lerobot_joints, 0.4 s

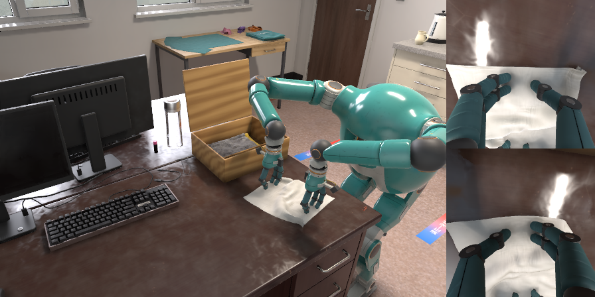R joints 120 62 -88 106 96 -79 -120, 508 -130 18, 0 0 -100, -99 -16 0, 32, tips 0 -25 145, 12 24 147, -12 24 147. L joints 133 52 -101 108 -79 69 90, 475 56 17, 0 -1 -100, 98 18 0, 31, tips 0 25 146, 12 -24 146, -12 -24 147. Torso joints 323. Base. Camera 1260 663 810, -48 -72 -51, -83 55 1
{"right_j1.pos": 120.4, "right_j2.pos": 62.0, "right_j3.pos": -87.5, "right_j4.pos": 105.9, "right_j5.pos": 95.7, "right_j6.pos": -78.7, "right_j7.pos": -119.7, "right_grip.pos": 25, "right_thumb_x.pos": 0.0, "right_thumb_y.pos": -25.0, "right_thumb_z.pos": 145.4, "right_index_x.pos": 11.5, "right_index_y.pos": 23.7, "right_index_z.pos": 146.8, "right_middle_x.pos": -11.5, "right_middle_y.pos": 23.7, "right_middle_z.pos": 146.8, "left_j1.pos": 132.9, "left_j2.pos": 51.7, "left_j3.pos": -100.5, "left_j4.pos": 107.6, "left_j5.pos": -78.7, "left_j6.pos": 68.8, "left_j7.pos": 90.0, "left_grip.pos": 25, "left_thumb_x.pos": 0.0, "left_thumb_y.pos": 25.0, "left_thumb_z.pos": 145.7, "left_index_x.pos": 11.5, "left_index_y.pos": -23.5, "left_index_z.pos": 146.4, "left_middle_x.pos": -11.5, "left_middle_y.pos": -23.5, "left_middle_z.pos": 146.7, "t1.pos": 322.5, "forward.pos": 0.0, "left.pos": 0.0, "turn_left.pos": 0.0}

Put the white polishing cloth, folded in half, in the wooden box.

{"right_j1.pos": 120.1, "right_j2.pos": 61.9, "right_j3.pos": -87.6, "right_j4.pos": 105.9, "right_j5.pos": 95.4, "right_j6.pos": -78.4, "right_j7.pos": -119.7, "right_grip.pos": 19, "right_thumb_x.pos": 0.0, "right_thumb_y.pos": -20.0, "right_thumb_z.pos": 145.3, "right_index_x.pos": 11.5, "right_index_y.pos": 19.7, "right_index_z.pos": 146.2, "right_middle_x.pos": -11.5, "right_middle_y.pos": 19.7, "right_middle_z.pos": 146.3, "left_j1.pos": 132.6, "left_j2.pos": 51.5, "left_j3.pos": -100.7, "left_j4.pos": 107.4, "left_j5.pos": -79.0, "left_j6.pos": 68.6, "left_j7.pos": 90.0, "left_grip.pos": 19, "left_thumb_x.pos": 0.0, "left_thumb_y.pos": 20.1, "left_thumb_z.pos": 145.1, "left_index_x.pos": 11.5, "left_index_y.pos": -19.6, "left_index_z.pos": 146.3, "left_middle_x.pos": -11.5, "left_middle_y.pos": -19.7, "left_middle_z.pos": 146.4, "t1.pos": 322.2, "forward.pos": 0.0, "left.pos": 0.0, "turn_left.pos": 0.0}
